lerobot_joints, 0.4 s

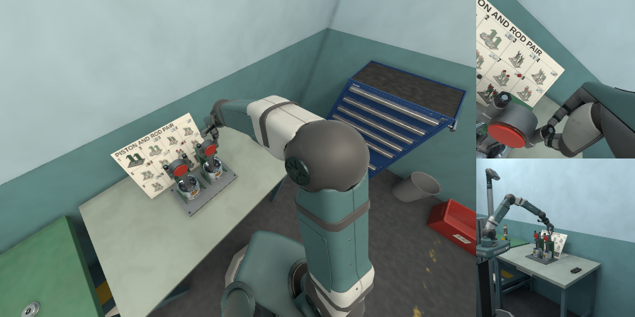R joints -56 28 93 22 -4, 404 527 310, 4 -2 -100, 52 86 0, 4, tips 8 32 123, 17 57 125, 7 45 63. Torso joints 701. Base. Head 26 55. Camera 4 206 841, 51 25 -82, 44 -90 0
{"j1.pos": -55.6, "j2.pos": 27.8, "j3.pos": 93.0, "j4.pos": 21.9, "j5.pos": -4.2, "grip.pos": 4, "thumb_x.pos": 8.3, "thumb_y.pos": 32.2, "thumb_z.pos": 123.4, "index_x.pos": 16.5, "index_y.pos": 56.8, "index_z.pos": 125.3, "middle_x.pos": 6.7, "middle_y.pos": 44.8, "middle_z.pos": 62.9, "t1.pos": 700.6, "forward.pos": 0.0, "left.pos": 0.0, "turn_left.pos": 0.0, "pan.pos": 26.4, "tilt.pos": 55.1}

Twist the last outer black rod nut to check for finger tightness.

{"j1.pos": -55.5, "j2.pos": 27.6, "j3.pos": 93.2, "j4.pos": 21.9, "j5.pos": -4.4, "grip.pos": 19, "thumb_x.pos": 11.3, "thumb_y.pos": 22.9, "thumb_z.pos": 124.0, "index_x.pos": 16.3, "index_y.pos": 69.5, "index_z.pos": 125.1, "middle_x.pos": 6.8, "middle_y.pos": 43.3, "middle_z.pos": 65.9, "t1.pos": 700.6, "forward.pos": 0.1, "left.pos": 0.0, "turn_left.pos": 0.0, "pan.pos": 26.4, "tilt.pos": 55.1}
